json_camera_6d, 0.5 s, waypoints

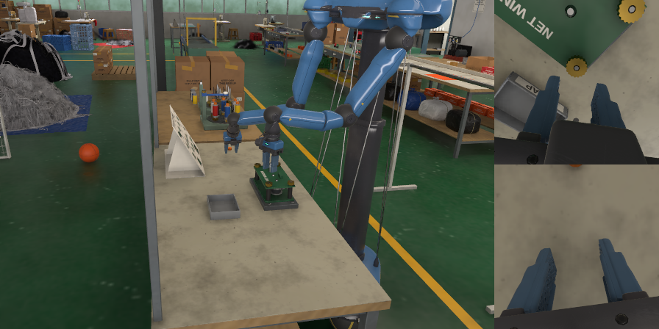R -89 -80 2291, -11 68 72, 97 -8 22, 46. L 94 12 1706, -3 93 37, 66 30 -69, 36. Base. Camera 1621, 3 -93 -37
{"right": {"position": [-0.089, -0.080, 2.291], "rotation": [-0.210, -0.727, 0.653, 0.972, -0.084, 0.220], "gripper": 0.046}, "left": {"position": [0.094, 0.012, 1.706], "rotation": [0.749, -0.225, 0.624, 0.662, 0.301, -0.686], "gripper": 0.036}, "base": [0.000, 0.000, 0.000]}

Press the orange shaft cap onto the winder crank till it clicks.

{"right": {"position": [-0.102, -0.142, 2.395], "rotation": [-0.153, -0.816, 0.558, 0.979, -0.049, 0.198], "gripper": 0.046}, "left": {"position": [0.094, 0.012, 1.706], "rotation": [0.748, -0.225, 0.624, 0.662, 0.300, -0.686], "gripper": 0.036}, "base": [0.000, 0.000, 0.000]}
